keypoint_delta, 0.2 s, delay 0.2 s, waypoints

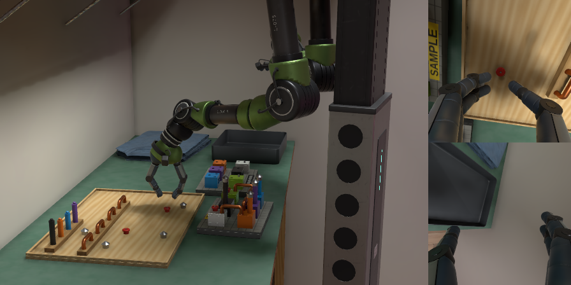R 201 386 2351, -21 67 71, -18 -74 64, 126, tips 0 -75 146, 12 74 147, -12 74 147. L -135 595 1751, 1 100 0, -100 1 7, 27, tips 0 23 145, 12 -21 147, -12 -21 147. Base. Camera 1481, 0 25 97, 100 0 0

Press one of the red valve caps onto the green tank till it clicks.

R500501500500499502498498500t500500500i500500500m500500500 L497510494494500501503501500t500500500i500500500m500499500 B501500500
